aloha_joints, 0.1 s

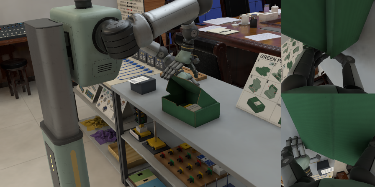R joints 106 5 -117 80 -67 33 -16, 512 5 184, -24 5 -97, -97 -4 23, 126, tips 0 -102 125, 23 106 126, 0 102 129, -23 102 129. L joints 75 29 -113 65 -16 33 51, 645 48 47, 10 -77 -63, 6 64 -77, 0, tips 0 8 145, 23 -2 146, 0 -6 147, -23 -4 146. Torso joints 784. Base. Camera -419 -1166 738, 47 79 -38, 84 -53 -7
[1.316, 0.511, -1.977, 1.140, -0.273, 0.571, 0.886, 0.00, 0.000, 0.008, 0.145, 0.023, -0.002, 0.146, 0.000, -0.006, 0.147, -0.023, -0.004, 0.146, 1.843, 0.081, -2.048, 1.403, -1.169, 0.582, -0.281, 1.00, 0.000, -0.102, 0.125, 0.023, 0.106, 0.126, 0.000, 0.102, 0.129, -0.023, 0.102, 0.129, 0.784, 0.000, 0.000, 0.000]

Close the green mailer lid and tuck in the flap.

[1.315, 0.510, -1.978, 1.136, -0.272, 0.572, 0.885, 0.00, 0.000, 0.006, 0.144, 0.023, -0.003, 0.145, 0.000, -0.003, 0.146, -0.023, -0.003, 0.146, 1.834, 0.128, -2.011, 1.505, -1.145, 0.443, -0.221, 1.00, 0.000, -0.103, 0.125, 0.023, 0.103, 0.129, 0.000, 0.102, 0.128, -0.023, 0.102, 0.129, 0.785, 0.000, 0.000, 0.000]
